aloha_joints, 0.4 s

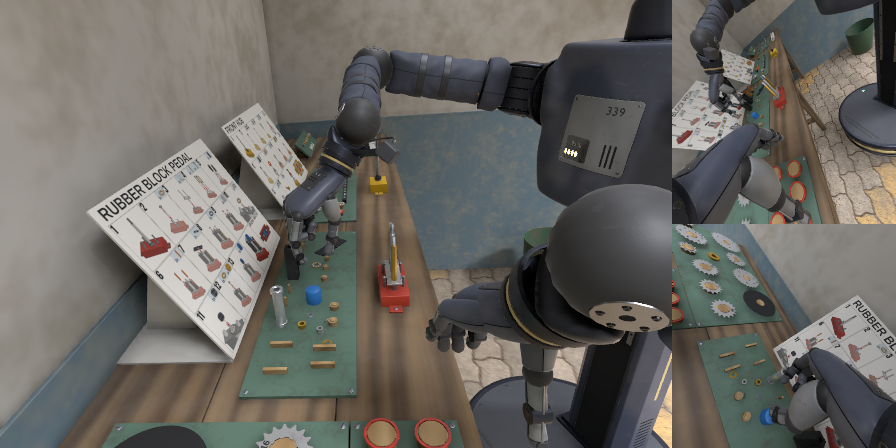R joints 103 32 -106 102 65 -60 66, 588 -72 131, 0 0 -100, 97 23 0, 20, tips 15 23 124, 15 71 126, 6 43 74, -10 40 66, -21 40 59. L joints 52 48 -29 92 99 -102 -59, 496 265 141, 1 0 -100, 11 99 0, 96, tips 15 12 123, 21 -106 124, 4 -106 125, -13 -107 122, -28 -104 102. Torso joints 642. Base. Camera 708 494 447, -24 -87 -42, -95 30 -7
[0.908, 0.837, -0.514, 1.613, 1.728, -1.786, -1.034, 1.00, 0.015, 0.012, 0.123, 0.021, -0.106, 0.124, 0.004, -0.106, 0.125, -0.013, -0.107, 0.122, -0.028, -0.104, 0.102, 1.793, 0.561, -1.847, 1.778, 1.126, -1.051, 1.155, 0.20, 0.015, 0.023, 0.124, 0.015, 0.071, 0.126, 0.006, 0.043, 0.074, -0.010, 0.040, 0.066, -0.021, 0.040, 0.059, 0.642, 0.000, 0.000, 0.000]

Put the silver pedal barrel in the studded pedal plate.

[0.907, 0.838, -0.514, 1.614, 1.728, -1.786, -1.034, 1.00, 0.015, 0.012, 0.123, 0.021, -0.106, 0.124, 0.004, -0.106, 0.125, -0.013, -0.107, 0.122, -0.028, -0.104, 0.102, 1.720, 0.444, -1.848, 1.468, 1.174, -0.981, 1.036, 0.21, 0.015, 0.022, 0.124, 0.015, 0.071, 0.126, 0.006, 0.043, 0.074, -0.010, 0.040, 0.066, -0.021, 0.039, 0.059, 0.642, 0.000, 0.000, 0.000]
